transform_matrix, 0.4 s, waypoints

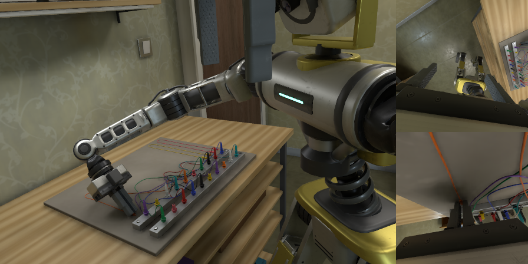R 426 -289 828, -43 51 -74, -77 -64 0, 6. L 295 173 1268, 0 0 -100, 0 -100 0, 110. Base. Camera 411 460 1312, -24 -90 -36, -95 29 -10
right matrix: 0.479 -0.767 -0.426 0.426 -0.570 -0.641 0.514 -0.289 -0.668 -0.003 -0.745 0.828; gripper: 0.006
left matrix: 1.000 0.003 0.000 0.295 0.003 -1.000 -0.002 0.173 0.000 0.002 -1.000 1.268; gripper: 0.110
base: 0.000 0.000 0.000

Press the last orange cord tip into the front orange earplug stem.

right matrix: 0.573 -0.712 -0.407 0.420 -0.482 -0.693 0.536 -0.292 -0.663 -0.111 -0.740 0.883; gripper: 0.000
base: 0.001 0.000 0.000
